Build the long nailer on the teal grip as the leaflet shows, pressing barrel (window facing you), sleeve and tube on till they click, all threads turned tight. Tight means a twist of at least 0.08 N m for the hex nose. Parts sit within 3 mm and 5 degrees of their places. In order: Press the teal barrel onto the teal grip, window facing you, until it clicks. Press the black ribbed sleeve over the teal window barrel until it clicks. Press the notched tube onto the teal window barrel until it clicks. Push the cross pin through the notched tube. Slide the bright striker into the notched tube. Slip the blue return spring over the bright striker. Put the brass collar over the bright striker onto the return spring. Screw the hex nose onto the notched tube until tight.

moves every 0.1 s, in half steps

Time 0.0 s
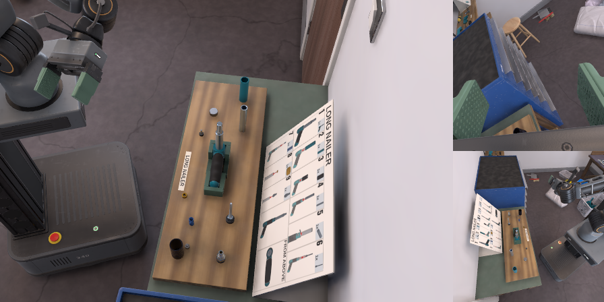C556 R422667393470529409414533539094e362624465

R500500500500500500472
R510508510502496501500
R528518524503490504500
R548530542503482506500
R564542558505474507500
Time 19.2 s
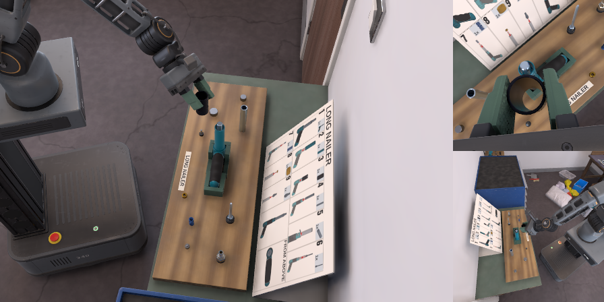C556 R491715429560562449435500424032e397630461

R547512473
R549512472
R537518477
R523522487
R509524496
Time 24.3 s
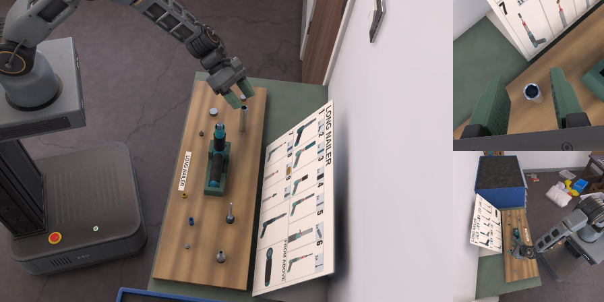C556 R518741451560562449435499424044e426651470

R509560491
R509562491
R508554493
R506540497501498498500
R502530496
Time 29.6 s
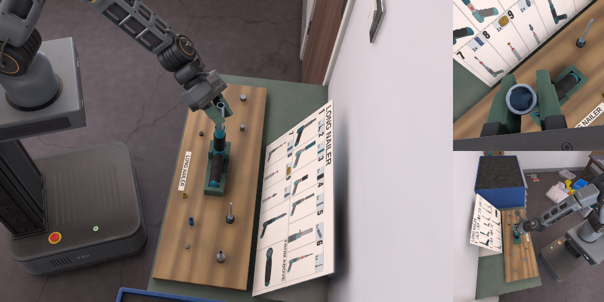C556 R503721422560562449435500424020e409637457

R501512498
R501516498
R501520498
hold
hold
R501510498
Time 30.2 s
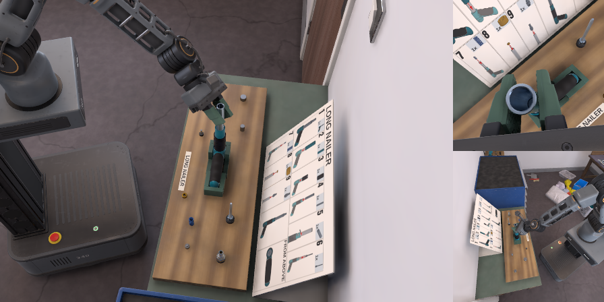C556 R503722422560561449435500424020e410637457

R500504500502500501519
hold
hold
R500500500
hold
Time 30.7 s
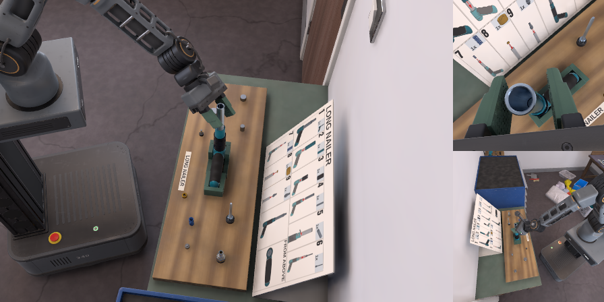C556 R503723422560562449435500424039e410637457

hold
hold
hold
R483500514
R466500529
R455498541504502502500
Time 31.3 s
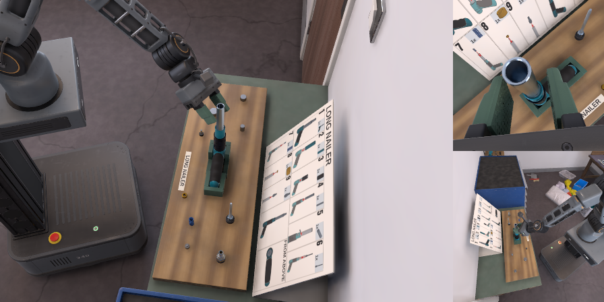C556 R498723426560562449435500424039e407636458

R453500545509508505496
R464504537516516509500
R478506529521520511500
R490508522525522513500
R492510519526522514500
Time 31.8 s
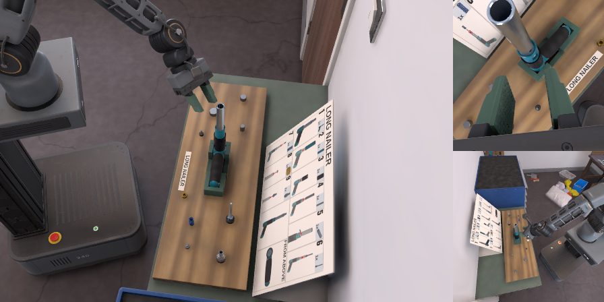C556 R491724434546575452423506436035e403633462

R494512519526522514500
R494514519526522512500
R494518519526522512500
R492520519525522513500
R494526519526522514500
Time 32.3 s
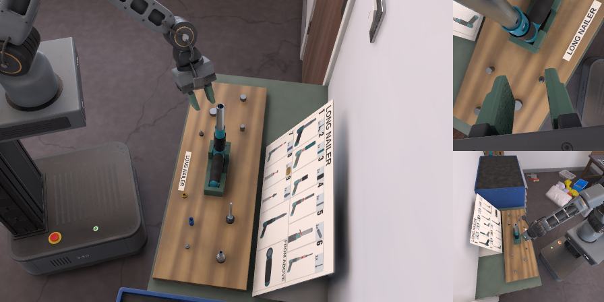C556 R489728439527589464411509455035e407635461

R494530519526522512500
R494536519526522512500
R494540519526522512500
R494550519525522513500
R495558518523520512500
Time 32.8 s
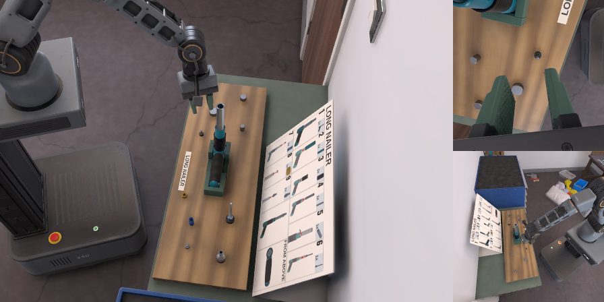C556 R488740445510598483403506476035e414640460

R495572518524520511500
R495580518522518510500
R496580516518516510500
R496572511512512507500
R496554507510508503500
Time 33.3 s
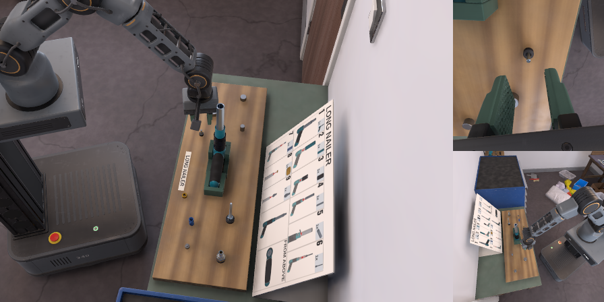C556 R487760448501600498400500490035e425650457

R498536504506504501500
R499518502502502501500
hold
hold
hold
R501514498500500500488
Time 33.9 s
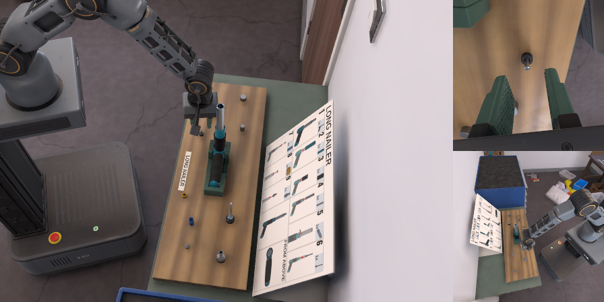C556 R487763449500600500400500492035e428653456

R499526497
R499528497
R501520498
R501512498
hold
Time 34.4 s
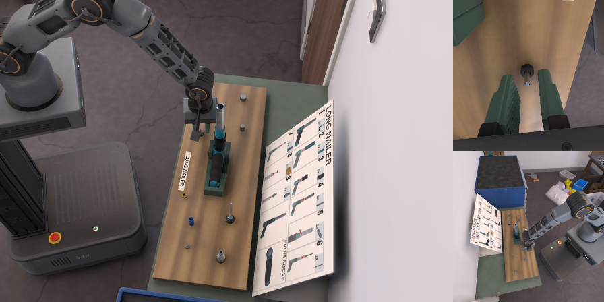C556 R487769448500600500400500492023e430657456

hold
R499500502500500500478
hold
R500500500
hold
hold
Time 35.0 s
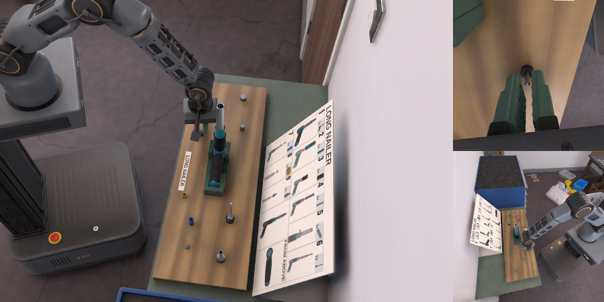C556 R487769448500600500400500492006e430657456

hold
hold
hold
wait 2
R500476500
R500454500
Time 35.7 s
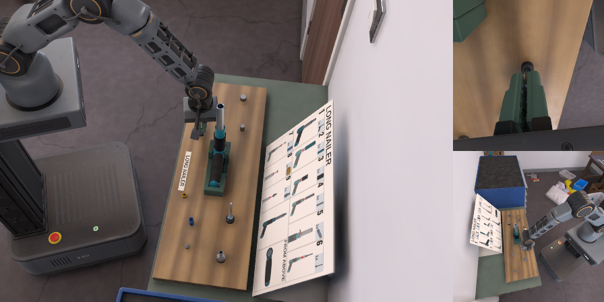C556 R487766448500600500400500492003e429656456

R498438499
R495436493
R486442472500498500500
R475456454500496496500
R478474452496490486500
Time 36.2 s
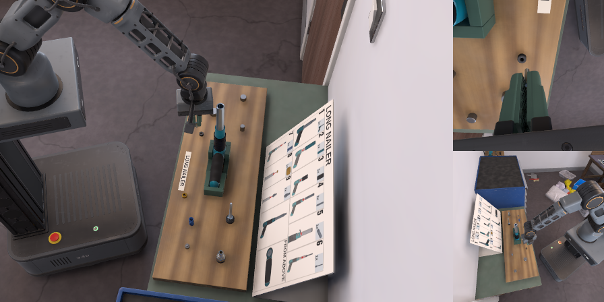C556 R483752441503600500401503490003e421646454

R489484462490484476500
R498488474488482473500
R503488479487480470500
R505488482487480470500
R503488486486480472500
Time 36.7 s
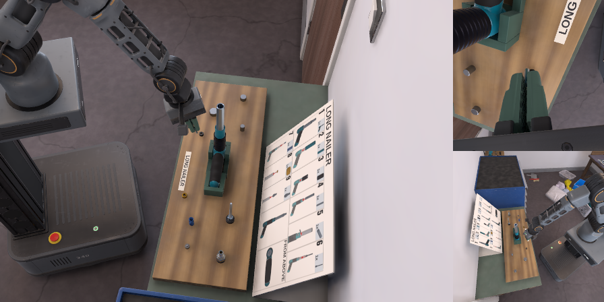C556 R483748435530595491408526471003e413640453

R505488487484480471500
R507488488484480471500
R508488489484482471500
R508488489483482473500
R507488490483482473500
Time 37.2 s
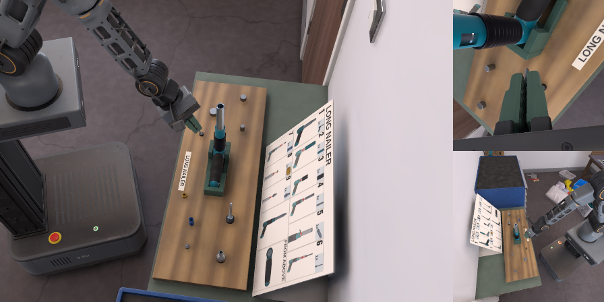C556 R485745432556582486425543450003e408637453

R507488490481482472500
R507486490481482472500
R509486491481484472500
R508486493480484471500
R508486493480484471500
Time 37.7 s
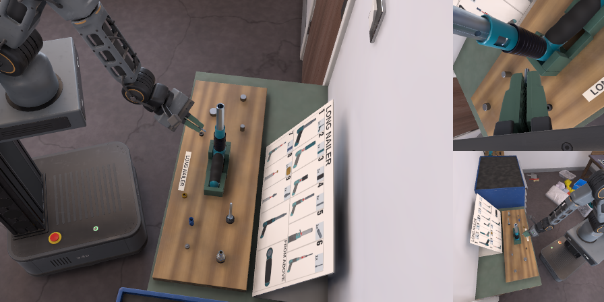C556 R487741430577561483447549431003e408637451

R507486492480486471500
R507486492480486471500
R508484493480488471500
R508484493480488471500
R508484493478490470500
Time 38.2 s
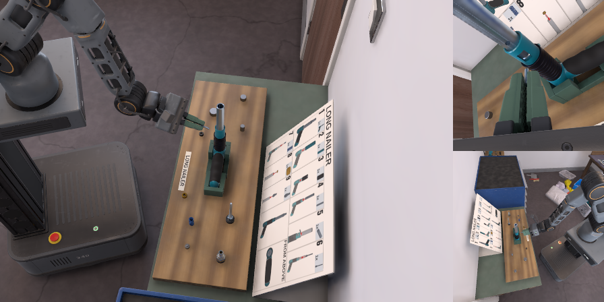C556 R489737428593535484469546417003e412641447

R506484494478490470500
R506484494478492470500
R506484494480494471500
R506488494483496473500
R505490496486496476500
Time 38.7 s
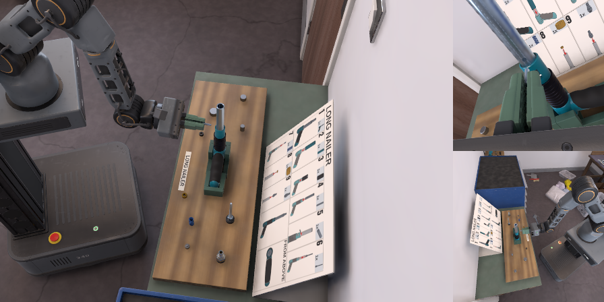C556 R490733427599506486485536408003e419648442

hold
hold
R500498500500500500500
R500500500
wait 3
R504500500
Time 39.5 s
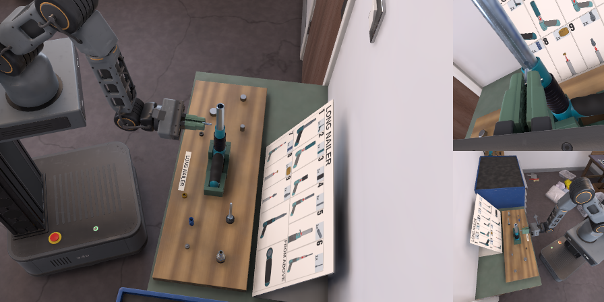C556 R490733426599503487487534407003e421650441

R509500500
R510500499
R510500499500498500500
R510500499
R510500499
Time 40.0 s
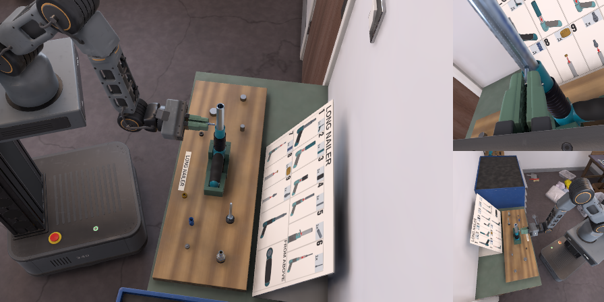C556 R493733426599503488488534407003e421650441

R512500500
R512500500
R510500499
R510502499
R512502500
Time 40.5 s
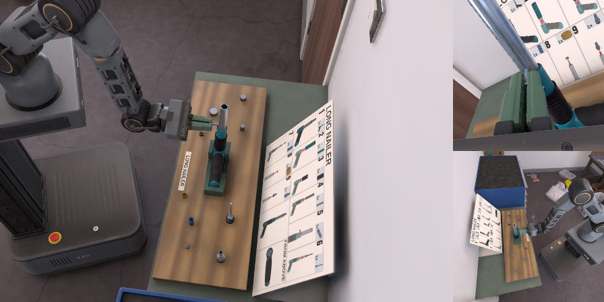C556 R495733426599502488488534407003e422651442

R514502499
R503502499
hold
R502502501
hold
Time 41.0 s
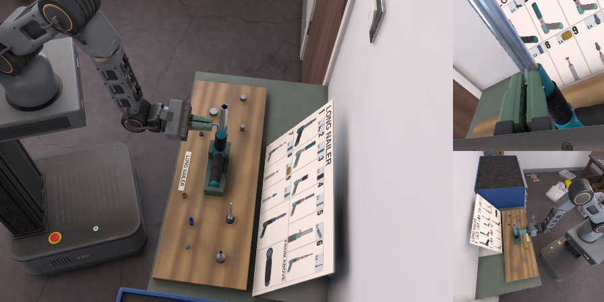C556 R495732426599502488488534407003e422651442

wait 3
R506502501
R509502500
R514502499499500502500
R514502499
R510500499
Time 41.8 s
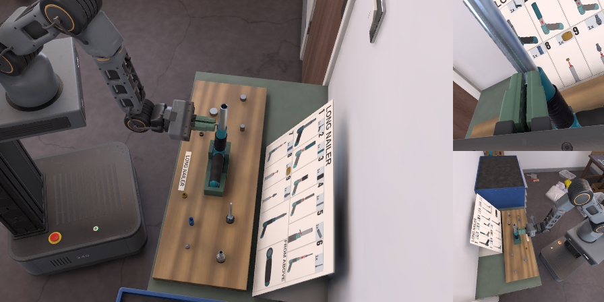C556 R497733426599503488487534407003e423651442

R510500499
R512502500
R514502499
R503502499
R500502500
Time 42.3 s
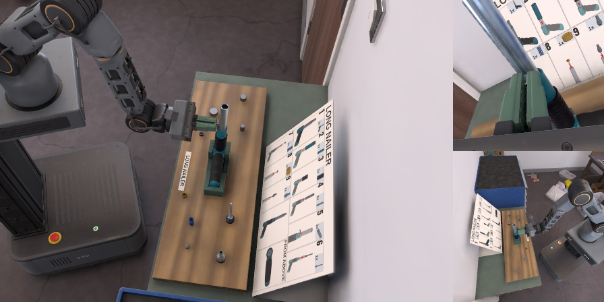C556 R498733426599502487487534407003e423652442

hold
hold
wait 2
R502502501501500503510
hold
hold
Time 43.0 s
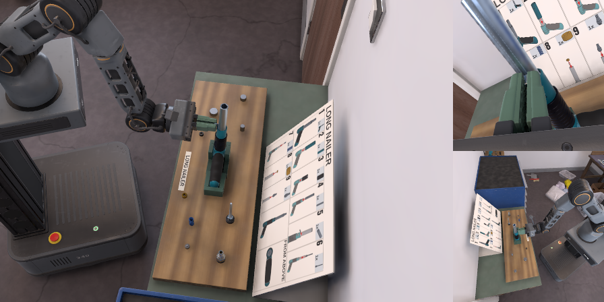C556 R498733426599503487487534407003e423651442

hold
hold
hold
R498498499
R491498500501500503500
